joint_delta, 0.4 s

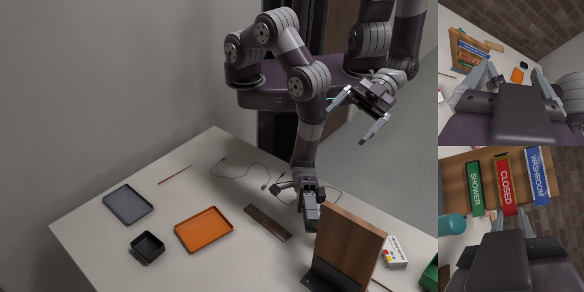R joints -33 56 62 67 41 -95 -86, 506 -70 150, 99 -13 2, -2 0 100, 29. L joints -1 -1 41 130 -56 -64 34, 397 17 361, 56 -75 -34, -65 -66 39, 94. Torso joints 813. Base. Camera 1048 -276 816, -80 -1 -60, 3 100 -6

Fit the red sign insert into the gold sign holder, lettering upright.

R502498502503494498501515
